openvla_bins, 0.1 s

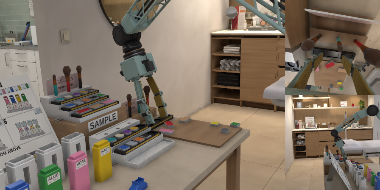R 53 79 1362, 34 94 3, 57 -23 79, 85. Camera 455, -5 -97 -25

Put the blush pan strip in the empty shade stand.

128 128 128 128 128 128 89
